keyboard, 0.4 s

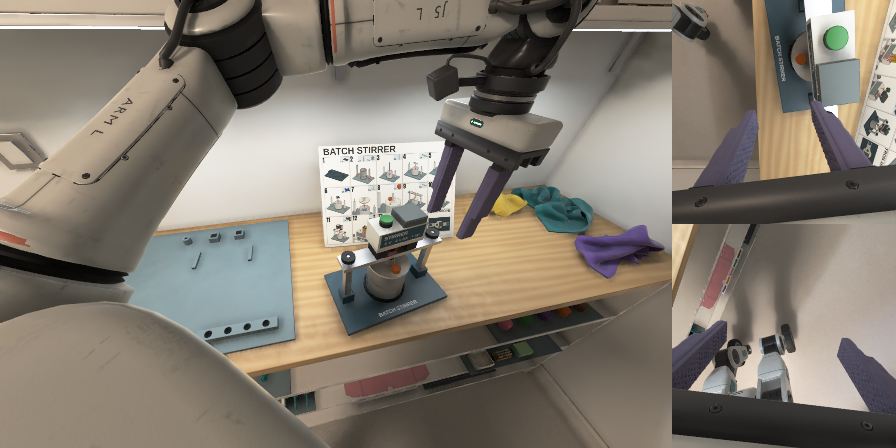R 393 230 6, 0 100 0, 53 0 -85, 128. L 191 232 295, -1 100 0, -35 -1 94, 61. Base. Head 33 40. Camera 1359, 0 64 77, 100 0 0

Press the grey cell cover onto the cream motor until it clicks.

L> d33 f14 s42
